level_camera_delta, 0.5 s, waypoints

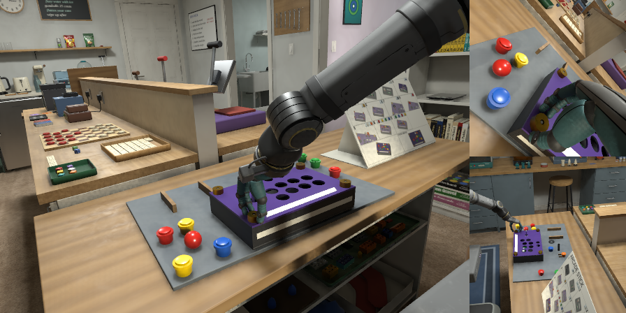R 18 278 498, 1 100 -1, -46 1 89, 30, tips 13 18 104, 20 60 106, 6 60 105. Base. Camera 358, -2 31 95, 100 6 0

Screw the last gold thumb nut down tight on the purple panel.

R501499500501419501499t500500500i500500500m500500500 B500500500
